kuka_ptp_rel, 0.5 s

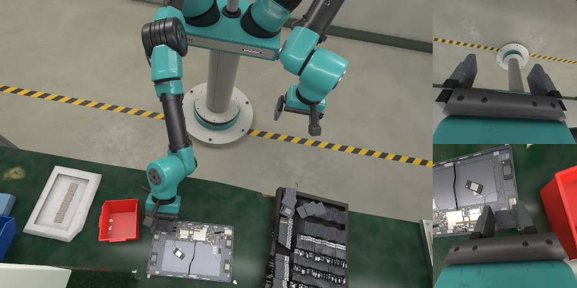R joints -8 80 50 -65 19 -127, 959 -81 36, 67 5 -75, 7 -100 0, 41. L joints -9 31 101 -25 54 24, 621 249 252, 0 0 -100, 0 -100 0, 94. Camera 1073 35 874, -45 0 -89, -16 98 8

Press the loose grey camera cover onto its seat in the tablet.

R: PTP_REL {A1 0.05, A2 0.73, A3 -1.22, A4 1.27, A5 0.17, A6 -1.38}
R: GRIP(35.2)
